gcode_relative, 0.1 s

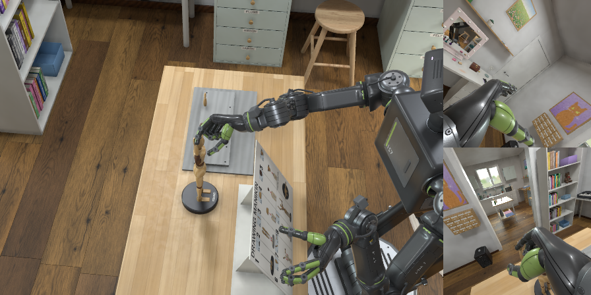R 672 -89 407, 68 40 -61, 57 -82 9, 20, tips 15 22 124, 15 71 126, 6 43 74, -10 40 66, -21 40 59. L 555 306 485, 98 -22 2, -22 -97 -9, 96, tips 15 12 123, 21 -106 124, 4 -106 125, -13 -107 122, -28 -104 102. Base. Camera 839 824 1599, -14 -60 -79, -98 20 3

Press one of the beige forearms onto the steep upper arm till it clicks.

T1 G91 G1 X-0.5 Y-0.4 Z2.0 A0.0 B0.0 C0.0 S21.5
